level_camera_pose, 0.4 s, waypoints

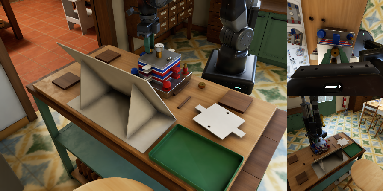R -3 473 924, 0 100 0, 48 0 88, 27. Base. Camera 645, -4 62 78, 100 6 0
R499618481500600500548500588027 B500500500

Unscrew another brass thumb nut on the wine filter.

R499618481500600500458500591000
